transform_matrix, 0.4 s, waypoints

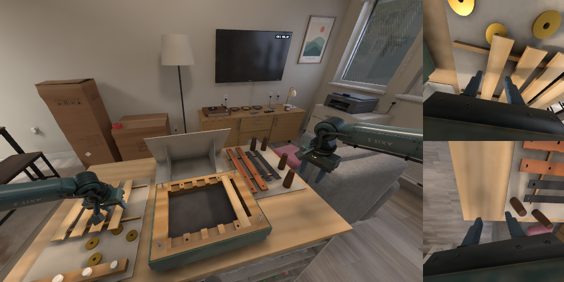R 522 -378 190, 8 -12 -99, 87 50 1, 50. L 470 393 55, 29 7 -96, -23 97 0, 48. Base. Camera 119 1 584, 86 1 -52, 1 -100 0
right matrix: -0.493 0.866 0.085 0.522 0.857 0.501 -0.120 -0.378 -0.146 0.013 -0.989 0.190; gripper: 0.050
left matrix: -0.931 -0.225 0.287 0.470 -0.216 0.974 0.066 0.393 -0.294 -0.001 -0.956 0.055; gripper: 0.048
base: 0.000 0.000 0.000

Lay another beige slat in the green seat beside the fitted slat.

right matrix: -0.495 0.865 0.085 0.522 0.856 0.502 -0.122 -0.377 -0.149 0.013 -0.989 0.190
left matrix: -0.931 -0.226 0.287 0.469 -0.216 0.974 0.065 0.393 -0.294 -0.001 -0.956 0.032
